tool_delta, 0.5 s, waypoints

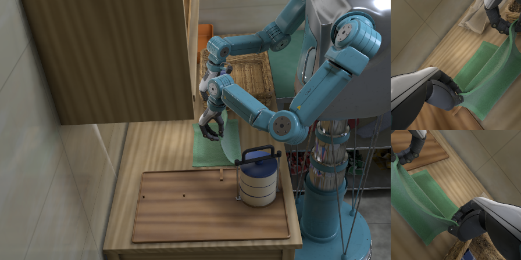R 6 1091 1526, 40 91 5, -91 41 -11, 2, tips 17 41 123, 22 58 124, 5 57 124. L 3 1091 1311, 40 92 -6, 90 -40 -15, 1, tips 16 -41 123, 21 -58 124, 4 -56 124. Base. Camera 1221, -5 63 78, 100 7 0

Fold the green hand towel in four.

R494551515500500500498t501519491i499486494m499495497 L494449515501500500499t502478490i500514494m501504498 B500500500
